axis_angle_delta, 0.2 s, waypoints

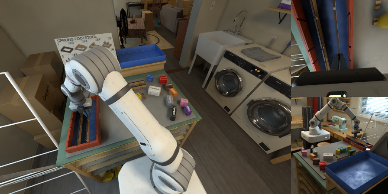R 509 354 101, -2 0 -100, -3 -100 0, 4. Base. Camera 0 126 715, 65 -20 -73, -30 -95 0

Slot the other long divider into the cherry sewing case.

position: 0.1 0.1 -0.6; rotation: 0.37 -0.93 -0.04 0.6; gripper: 0.0
base: 0.0 0.0 0.0
